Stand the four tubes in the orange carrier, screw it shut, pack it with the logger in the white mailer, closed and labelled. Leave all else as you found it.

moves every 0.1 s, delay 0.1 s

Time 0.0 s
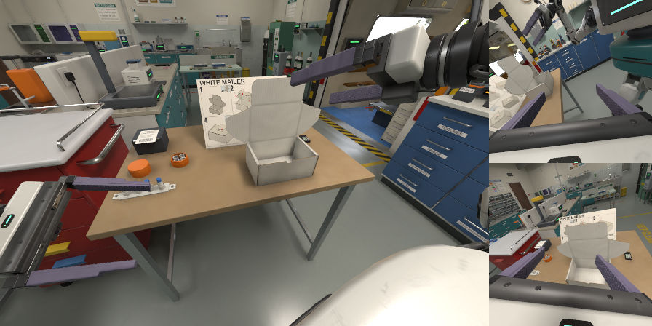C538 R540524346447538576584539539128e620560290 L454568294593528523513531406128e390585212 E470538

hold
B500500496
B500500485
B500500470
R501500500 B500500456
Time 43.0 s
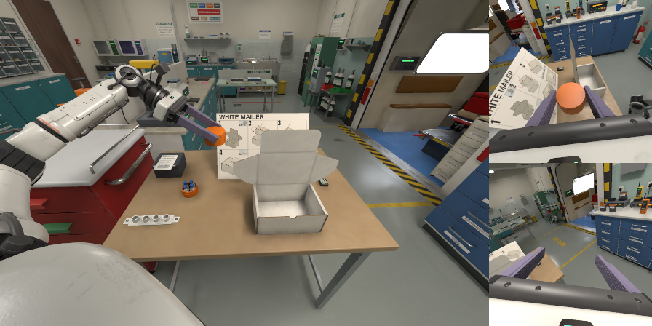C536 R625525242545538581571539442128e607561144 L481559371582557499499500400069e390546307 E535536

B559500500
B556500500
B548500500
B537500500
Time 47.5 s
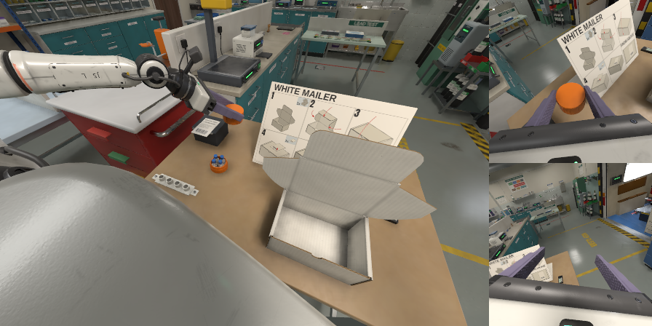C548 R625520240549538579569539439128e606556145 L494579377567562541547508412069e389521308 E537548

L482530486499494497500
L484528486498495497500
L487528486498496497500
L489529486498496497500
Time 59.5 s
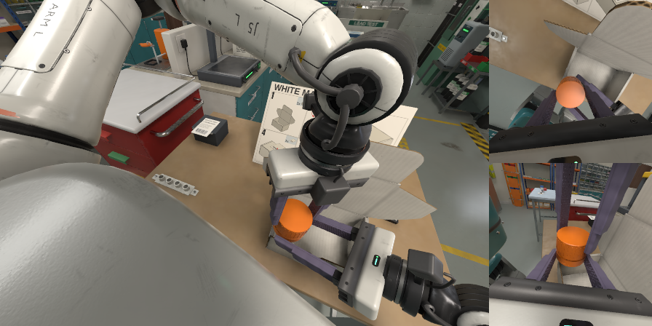C548 R524593285431541559565500576069e577605182 L526581285500600500600500505069e466497327 E537548

L499500500500553500500e500512507
L499500500500553500500
L499500500500553500500
R501500500 L500500500500553500500
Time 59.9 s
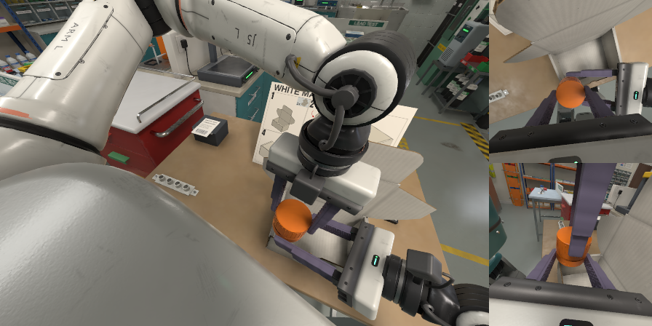C548 R524594285431541559565499576069e577605182 L526581285500600500574500433069e467503330 E537548

L499500500500553501500
R501500500500500501500 L499500500500554501500e502510503
L499500500500554500500
L499500501500553500500
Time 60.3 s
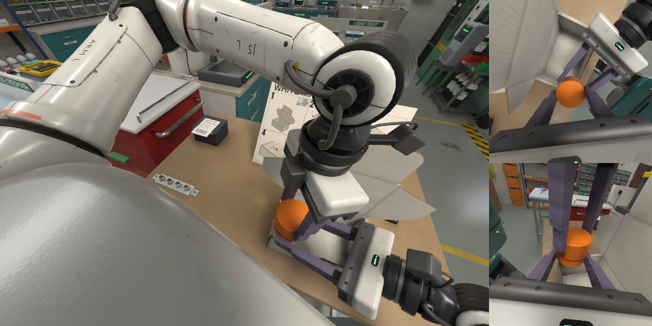C548 R524594286431541559565500576069e577605182 L526581285500600500503500400069e468508332 E537548

L499499501501553501500
L499500501501553501500
R501500499 L499500500501553501500e502508503
L499500501501553500500
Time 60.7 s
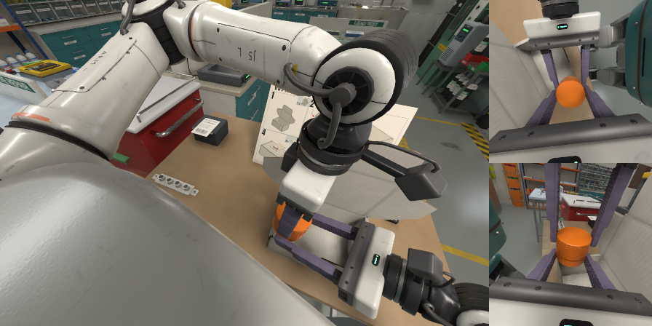C548 R524593286431541559565500576069e577605182 L526581285500600500431500428069e469514334 E537548

L499500501501553500500
L499500501501553501500
L500500501501554501500e503507501
L500500501501554500500
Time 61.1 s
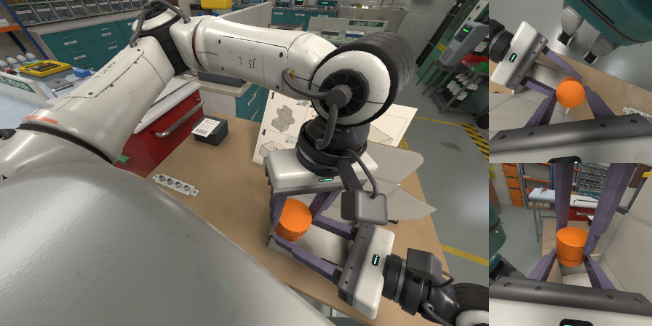C548 R524594286431541559565500576069e577605182 L526582285500600500400500499069e469519335 E537548

L500500501501553500500
L500500501501553500500
L500500501501553500500e503506500
L500500500501553500500
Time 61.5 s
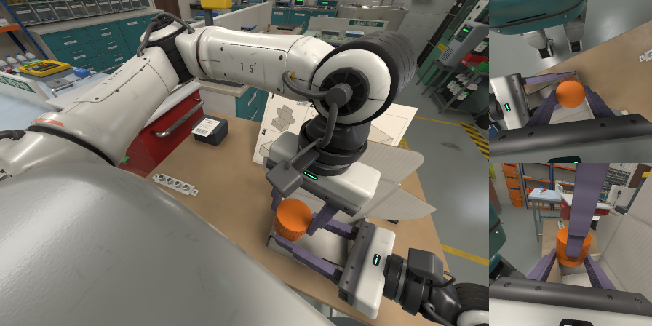C548 R525593286431541560565500576069e577605182 L525581285500600500430501571069e470523335 E537548

L500500500501553500500
L500500500501551500500
L500500501500546500500
L500500500500534500500
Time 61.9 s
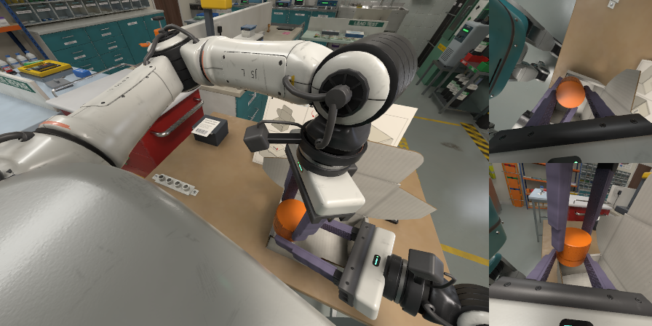C548 R525593286431541560565500576069e577605182 L525582285500600500501500600069e471526336 E537548

L500500500501517500500
hold
hold
hold
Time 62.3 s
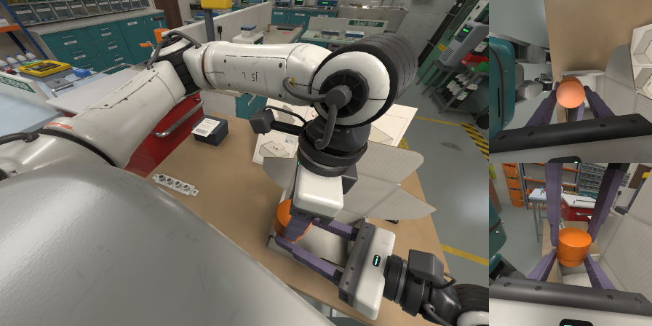C548 R525593285431540559565500576069e577605181 L525582285500600500532500595069e472528336 E537548

L500500500500500500515
hold
hold
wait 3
L500500500500493500500e500495499
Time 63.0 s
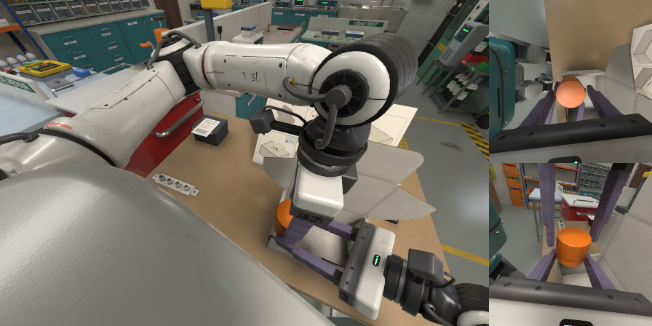C548 R524594285431541559565500576069e577605182 L525582285500600500532500595084e472528336 E537548

L500500500500478500500
L500500501500464500500
L500500500500455500500
L500500500500451500500
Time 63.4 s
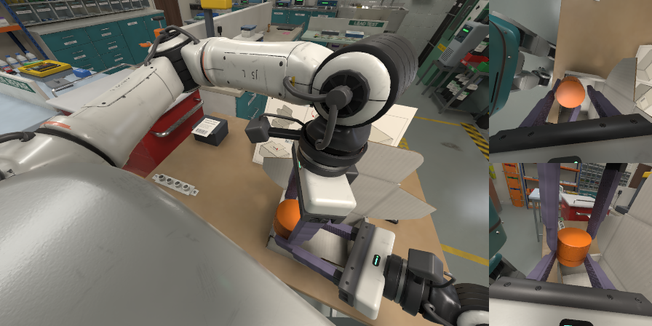C548 R525594286431541559565500576069e577605182 L525582285500600500502500600084e471526335 E537548

L500500500500449500500e498490499
L500500500500449500500
L500500500500450500500
L500500500500450500500
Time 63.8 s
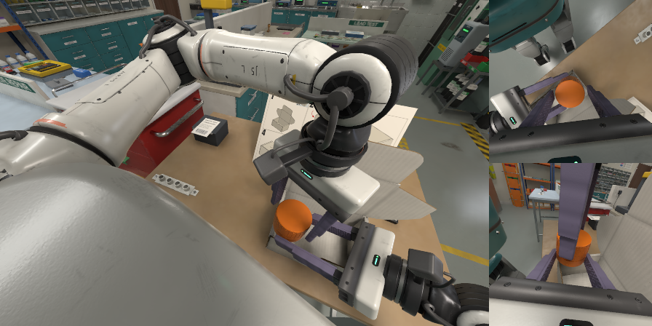C548 R524594286431541559565500576069e577605182 L525582285500600500433500575084e471523335 E537548

L500500500500449500500e497490499
L500500500500449499500
L500500500500450499500
L500500500500450500500
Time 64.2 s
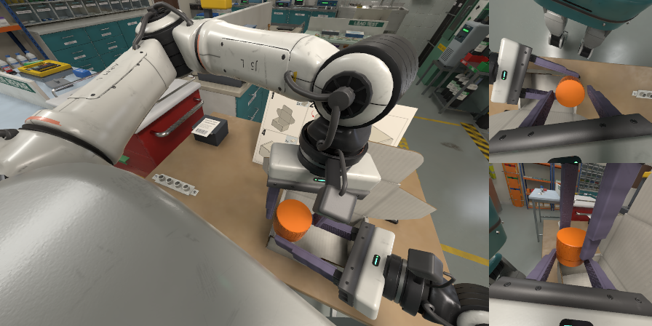C548 R524594286431541559565500576069e577605182 L525582285500600500400500508084e470519335 E537548

L500500500500449500500e498489498
L500500500500449500500
L500499499500450500500
L500500500500450500500
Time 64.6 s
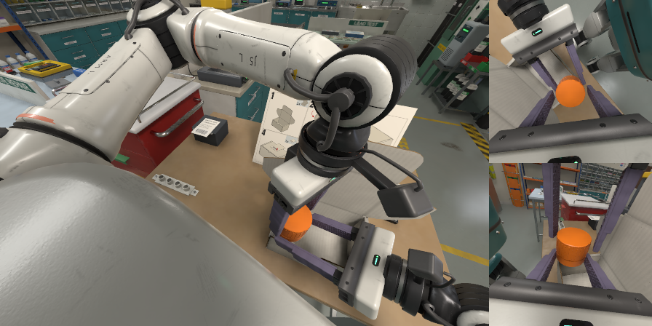C548 R524594286431541559565500576069e577605182 L525582285500600500422500437084e469515334 E537548

L500500500500449499500e496488497
L500500500500449499500
L500499499500450500500
L500500500500450500500
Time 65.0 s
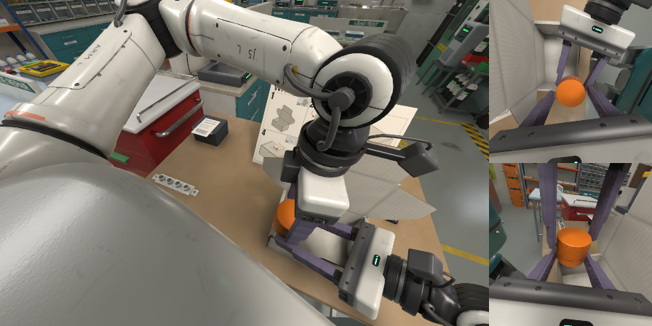C548 R525594286431541559565500576069e577605182 L525582285500600500487500401084e468510333 E537548

L500500500500450500500e497487496
L499500500500449500500
L500500500500449500500
L500500500500452500500
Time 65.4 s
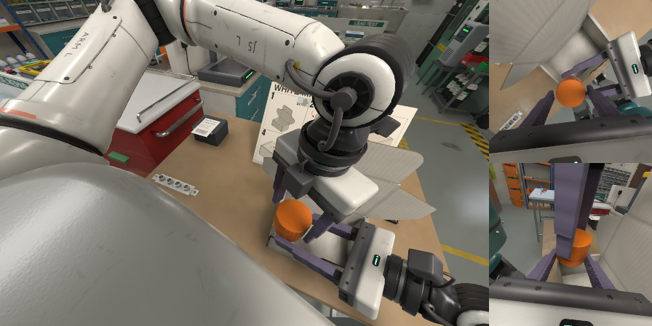C548 R525594286431541559565500576069e577605182 L525582285500600500559500419084e467505331 E537548

L500500500500457500500
L500500500500468500500
L500500500500484500500
hold
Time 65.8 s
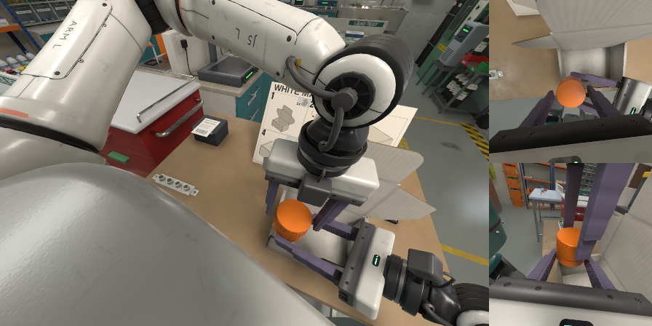C548 R525594286431541559565500576069e577605182 L525582285500600500595500469084e466501329 E537548

hold
L500500500500501500460
L500500500500501500460
L500500500500500500460
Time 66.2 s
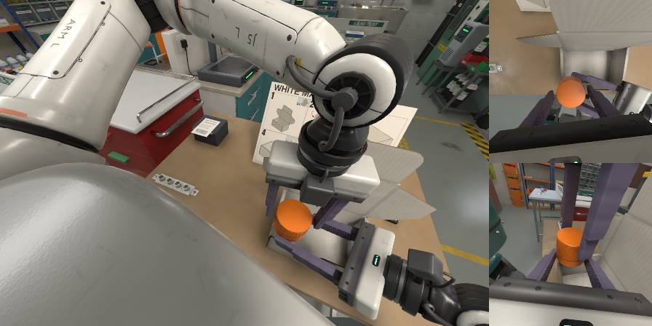C548 R524594285431541559565500576069e577605182 L525582285500600500596500473084e466501329 E537548

hold
L500500500500500500460
L500500500500500500490
L500500500500502500490
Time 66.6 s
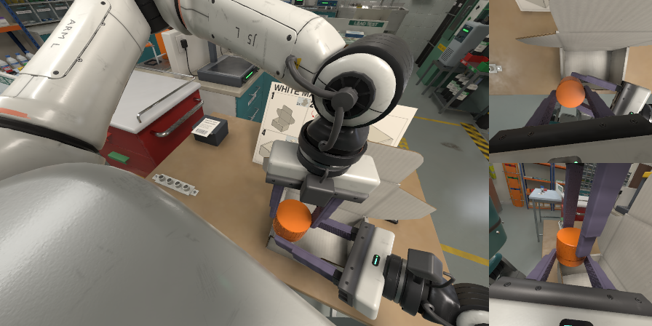C548 R524594285430541559565500576069e577605182 L526582285500600500596500472069e466501329 E537548

L499500500500514500490
L499500500500530500500e501504501
L500500500500541500500
L500500500500547500500
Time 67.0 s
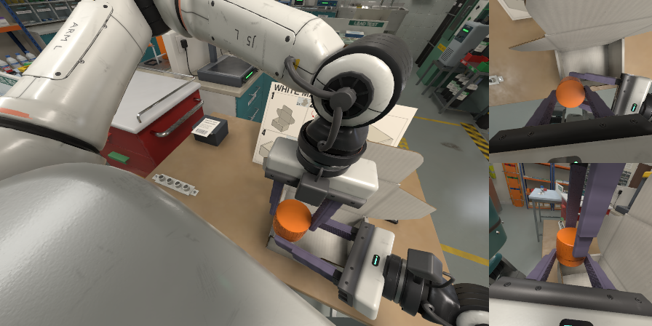C548 R524594285431541559565500576069e577605182 L526582285500600500588500452069e466502330 E537548

L500500500500550500500
L499500500500551501500
L499500500500551501500
L499501500500550501500e502509503
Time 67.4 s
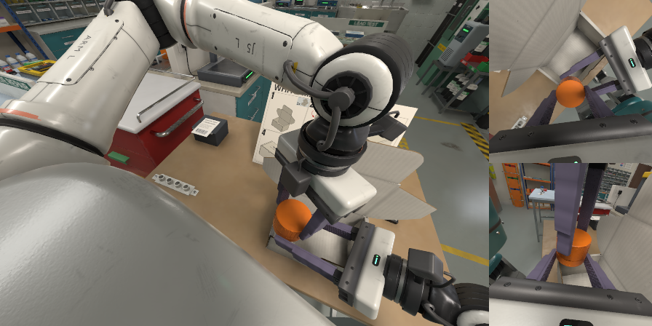C548 R524593286430541559565500576069e577605182 L526582285500600500533500406069e467507332 E537548

L499501500500550501500
L499500500500551501500
L499500500500551501500
L499500500500550501500
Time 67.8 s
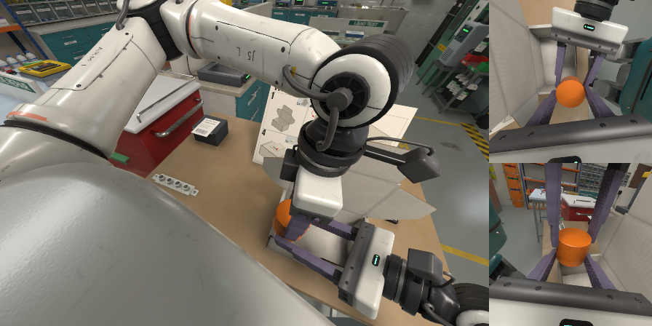C548 R524593286430540559565500576069e577605182 L526582285501600500459500409069e468512333 E537548

L499500500501550501500e503508502
L499501500501551501500
L499501500500551501500
L500500501500551501500
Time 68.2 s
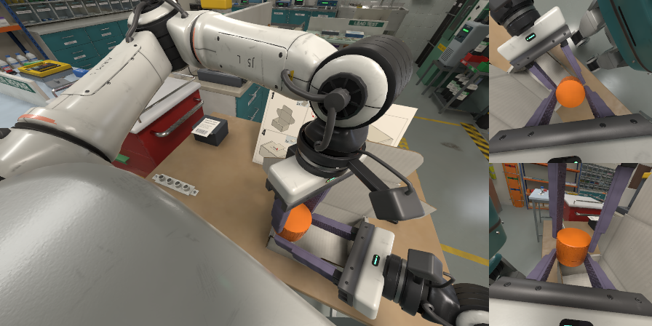C548 R524594286430540559565500576069e577605182 L526582285501600500407501462069e469517335 E537548

L500500501501551501500e503507501
L499500500501550501500
L499500500501550501500
L499500501501551501500
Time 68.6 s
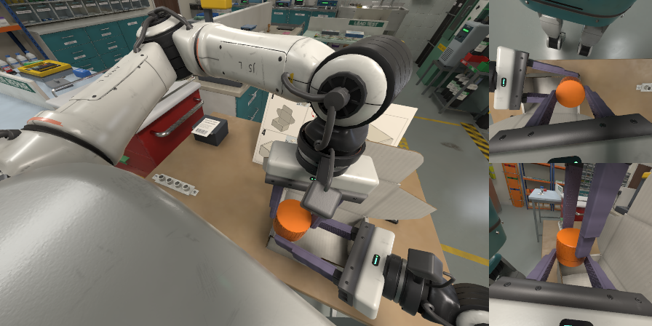C548 R524593286431540559565500576069e577605182 L526582285501600499407501536069e470521335 E537548

L500501501501551501500e504506500
L500500501501550500500
L500500500501551500500
L499500500501551500500
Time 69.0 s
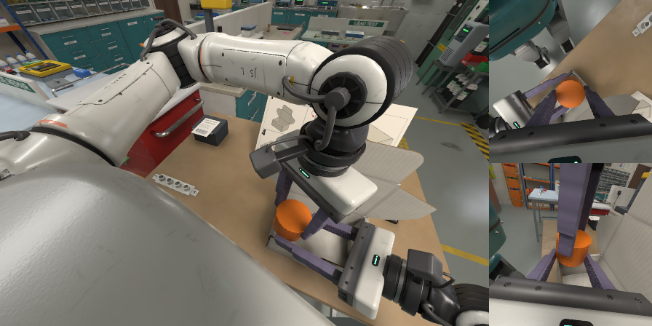C548 R525594286431541560565500576069e577605182 L526582285500600499457501590069e470525336 E537548

L500500500501547500500e502503500
L500500499500543500490
L500500500500528500490
L500500499500513500490
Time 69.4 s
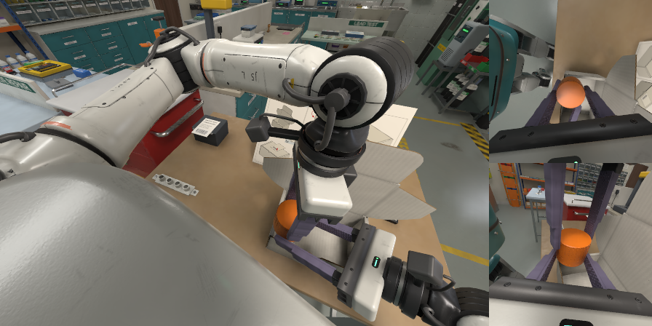C548 R525594286432541561567500574069e577606181 L525582285500600500521500598070e471527336 E537548

hold
hold
hold
hold
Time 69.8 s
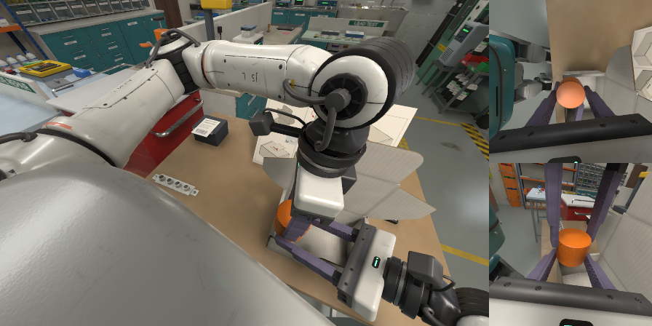C548 R525594286432541561567500574069e576606181 L525582285500600500530500596069e472527336 E537548

R499500499500497500519
hold
hold
L500500500
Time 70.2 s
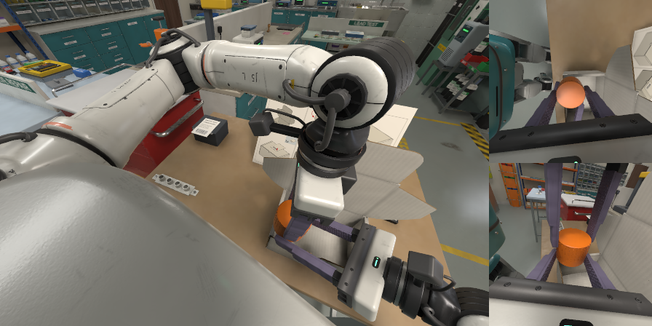C548 R525594286432541561567500575069e577606181 L525582285500600500530500596069e472527336 E537548

hold
hold
R504500497 L500500500500495500500
R513500490 L500500500500487500500
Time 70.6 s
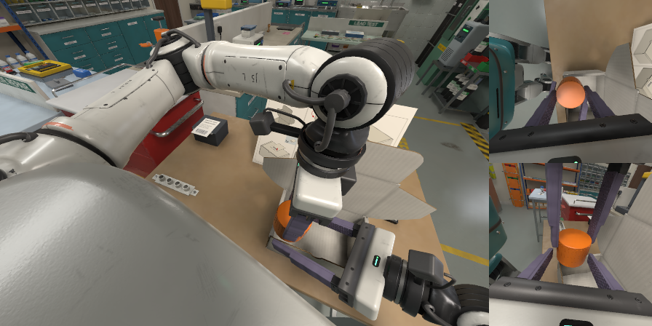C548 R524594285430541559565500576088e577605181 L525582285500600500532500595069e472528336 E537548

R521500483 L503501501500476500500
R525500478e508492473 L509504503500462500500
R530499477498501499500 L515507504500452500500
R536498478495502498500 L518509505500448500500
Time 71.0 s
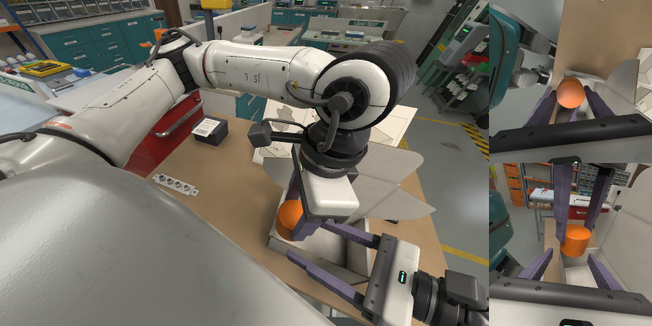C548 R532593279431541559565500576088e580603173 L527583285500600500496500600069e472527335 E537548

R542495481490503496500 L519509505500451500500
R548493485484505494500 L517508505500457499500
R553492490480507493500 L513506504500469499500e505498498
R556493493479509492500 L506503502500485500500e502496499
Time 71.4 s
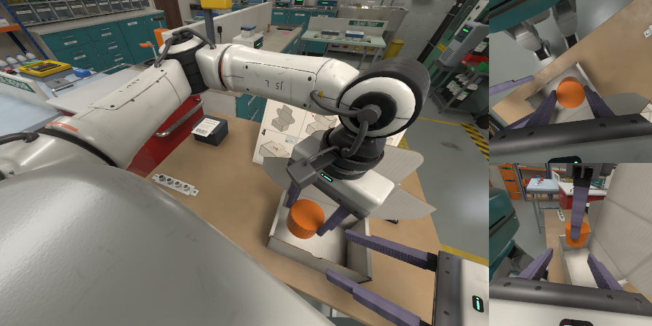C548 R550591270436553556569507572088e592593168 L535587287500600500431500573069e476527334 E537548

R557495496479510492500 L501501500500496500500
R557499499480511493500 L500499500
R556502502480512494500
R556505505481513495500
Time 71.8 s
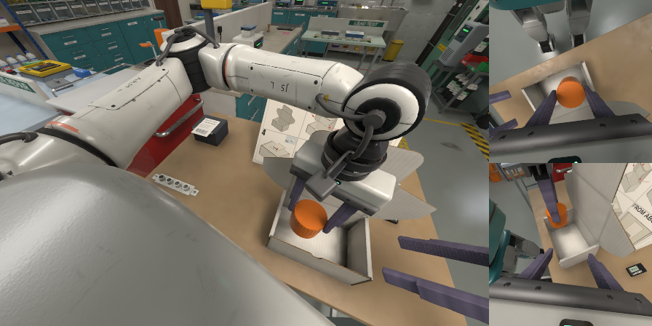C548 R575589268450575544580520557088e607580175 L536588288500600500422500563069e477526334 E537548

R555508509482514496500e519470520
R553512512483515496500e518468520
R552516515483516496500e514471525
R548521520482517495500e508479534
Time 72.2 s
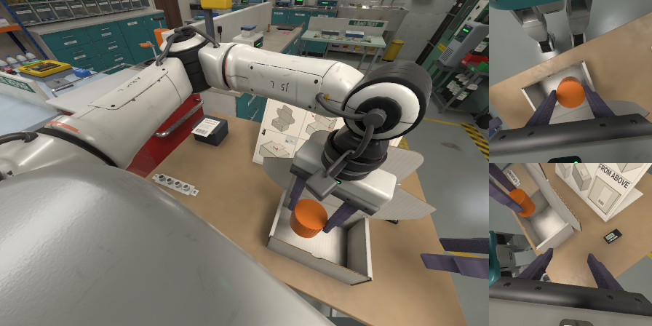C548 R599592271462588530590528532088e615568185 L536588288500600500422500563069e477526334 E537548

R541525526483519493500e503483541
R530529533484521491500e498487547
R519530540485522489500
R507530544488521488500
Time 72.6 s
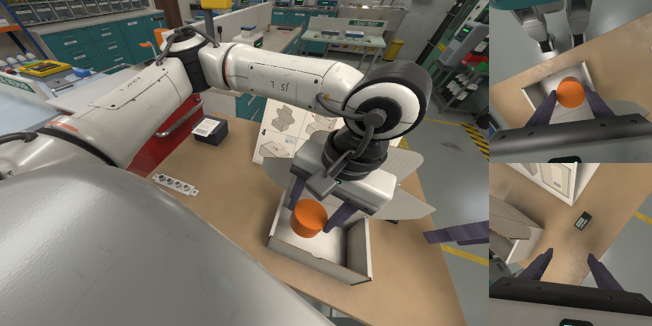C548 R617603281475596513597525498088e617560202 L536588288500600500422500563069e477526334 E537548

R498528547491520487500
R492527548493520487500
R490522541496517490500
R493513524499509494500
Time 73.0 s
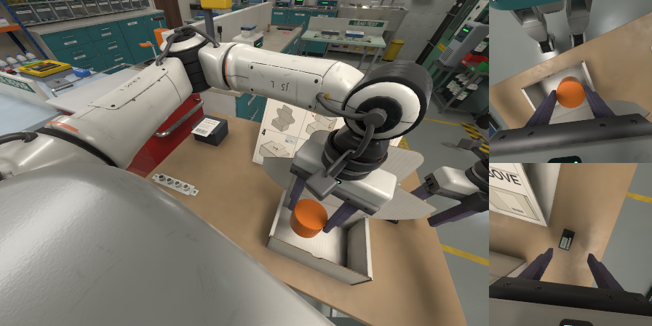C548 R619614300494600501593506465088e609558226 L536588288500600500422500563069e477526334 E537548

R496506510500503497500
hold
hold
hold
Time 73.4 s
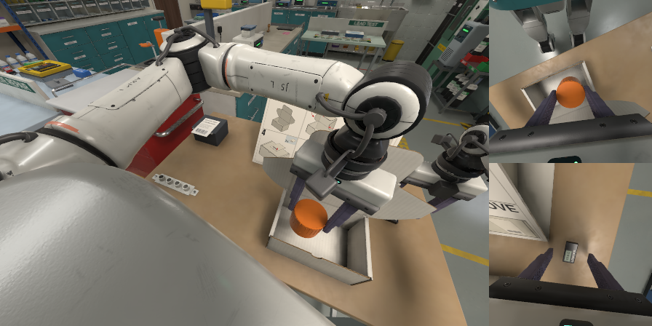C548 R617618307500600499590500457088e604557233 L536588288500600500422500563069e477526334 E537548

R500501500
hold
R500501500500500500474 L500500501
R499505500 L502505505500499500500
R499510500 L505511509500498500500
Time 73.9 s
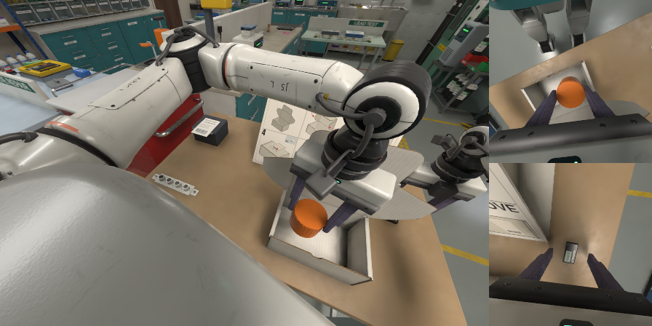C548 R617618307500600500590500457086e604558233 L537588288500600500422500563069e477526334 E537548

R499514500 L505522508
R499514500 L502532504
R500511500 L501537501
R500508500 L500538500
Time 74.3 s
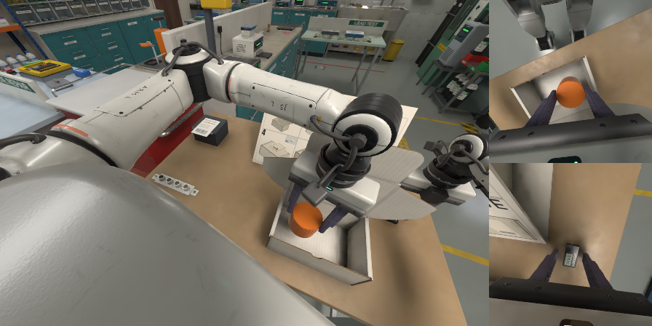C548 R616624307500600500590500457062e603560233 L538599291500600500421500561069e477531334 E537548

L500533499
R500502500 L500526500
L500518500
L500512500
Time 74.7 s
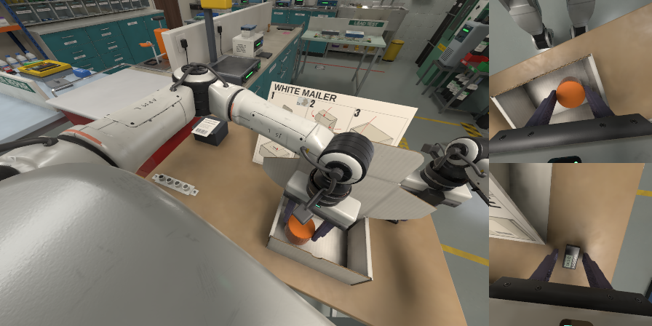C548 R616625307500600500590500457062e603560233 L538613291500600500421500561069e477539334 E537548

L500506500
hold
L500501500
hold
R500500500500500500467 L500501500500500500510
L500501500500500500508
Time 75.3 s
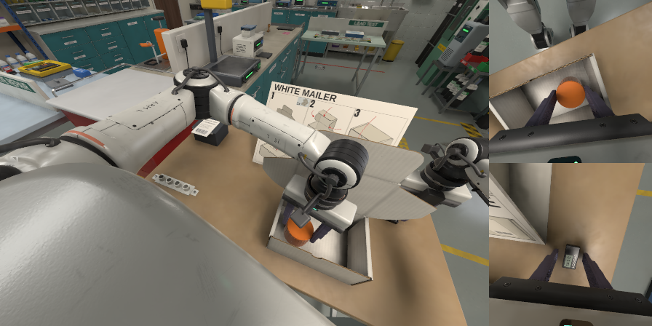C548 R617625307500600500590500457062e603561233 L538615291500600500421500561069e477541334 E537548

hold
hold
hold
hold
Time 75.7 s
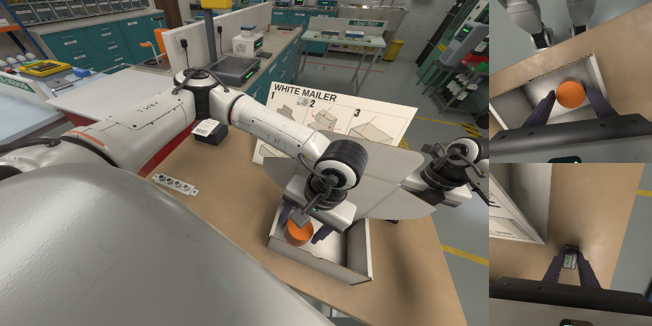C548 R616625307500600500590500457033e603561233 L538615291500600500421500561077e477541334 E537548

R500498500 L500499500
R500489500 L500492500
R500477499 L500482500
R501466495501499500500 L500469500
R502460489 L499458500500499500500
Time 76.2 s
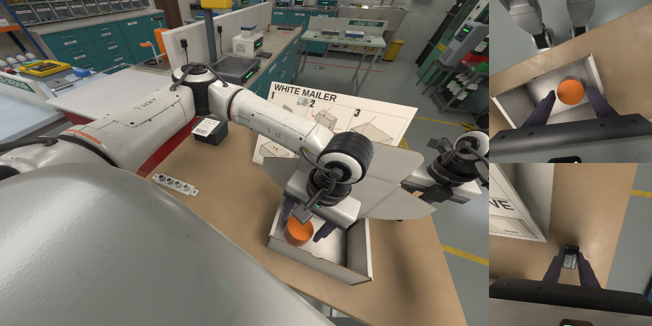C548 R617619306500600500590500457033e604559232 L538610291500600500421500561077e477539334 E537548

R503458478501499500500 L492454498498495499500
R503458468502498499500e523487468 L483456497494490497500
R502459462e525479462 L469465498490484494500
R498460461500500500500e523469463 L458474500486478493500
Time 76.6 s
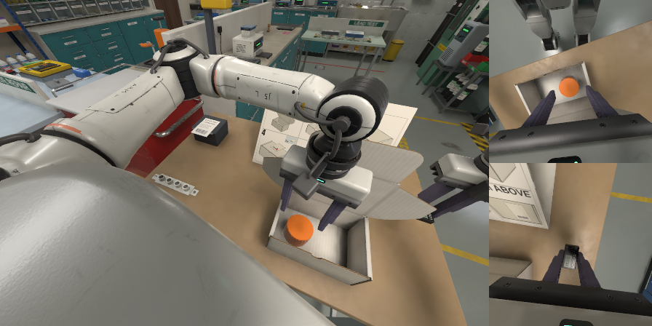C548 R618601296502600504591499459033e612554223 L533591290504600495415507552077e471530336 E537548

R492461461499501500500e519465464 L452482505484475494500
R485463461e514464468 L451487510483474494500
R477466462498501500500e510464471 L453492516482474495500
R469469464497501500500 L456497521482474497500
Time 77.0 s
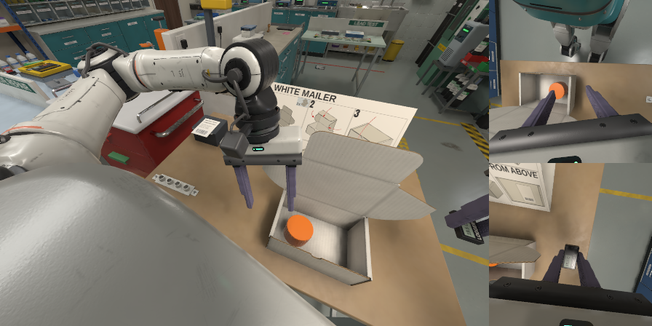C548 R613585279503600503591498458033e620540207 L513584294520595476404524514077e436533338 E537548

R463474466497501501500e502465480 L461501527482475498500
R459478469498502501500e500464482 L467503531481475498500
R456480471e498471487 L475505535481475498500
R453484472498502502500e497480496 L482508538482476498500
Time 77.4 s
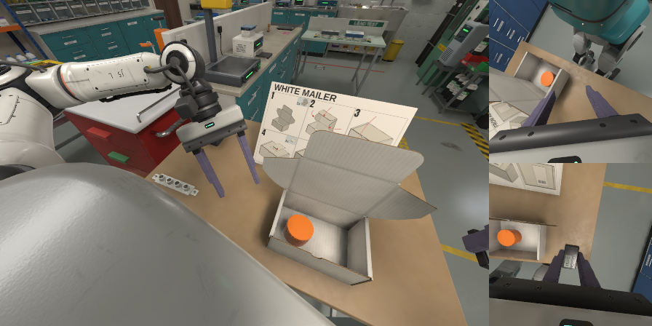C548 R597573265504600501590497457033e622525197 L497583306537584461408526470077e401536322 E537548

R451487474498504503500 L490510542482476497500
R450490475499506503500 L495511544482475497500
R453493478500507502500 L500512547482475497500
R459495482500507503500 L505513549482476496500
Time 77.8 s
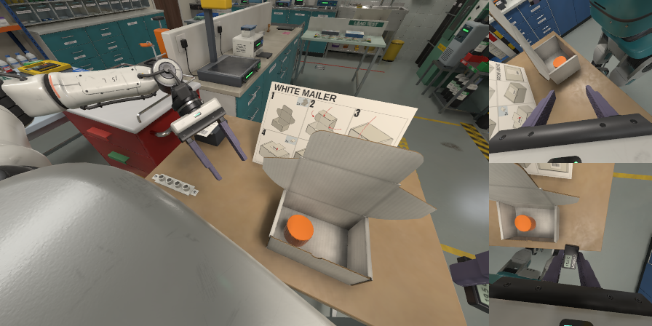C548 R576568253502600501587498451033e621519196 L493588324556570456427515433077e392536314 E537548

R475497490 L508513547484477496500
R490499497499502502500 L508512541487480497500
L505507524493488499500
L502503508
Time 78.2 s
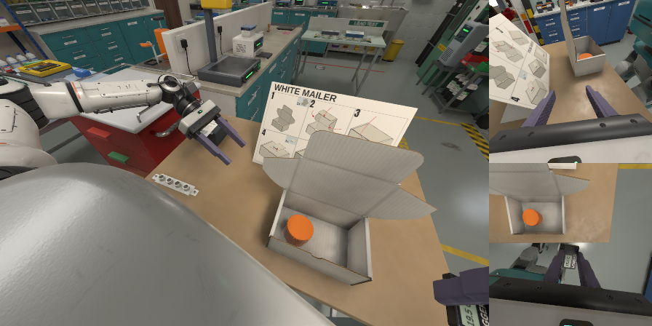C548 R567567250500600500584500446033e620516198 L496593343572558461452500412077e395538317 E537548

L501500501500499500500
hold
hold
hold
hold
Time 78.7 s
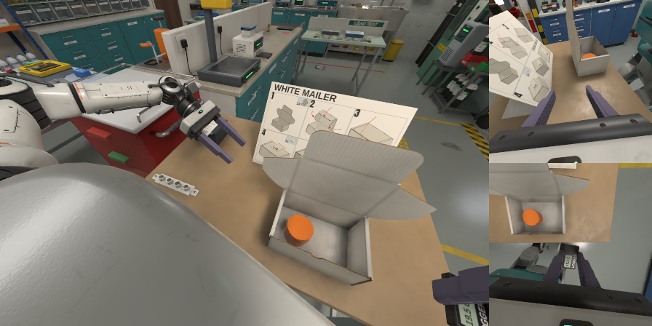C548 R567567250500600500584500446033e620516198 L496593344573557462454500411077e396538317 E537548

L500499499
hold
L501499500
hold
L500500500
hold
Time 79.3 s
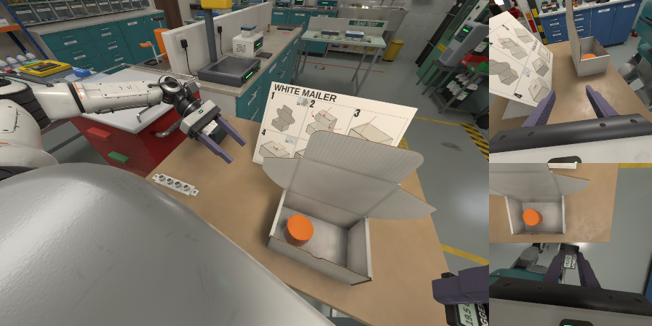C548 R567567250500600500584500446033e620516198 L497593344573557462454500411077e396538317 E537548

B500500502
B500500511
B500500525
L499500500 B500500540
B500500552
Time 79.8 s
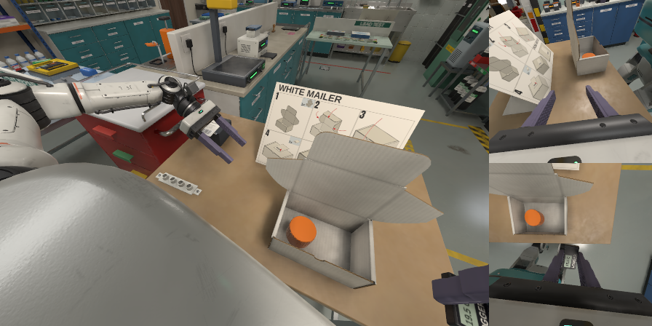C548 R567567250500600500584500446033e619516198 L496593344573558462454500411077e395538317 E537548

L499500500 B500500561
R499500501 L499500500 B500500568
B500500572
B500500574
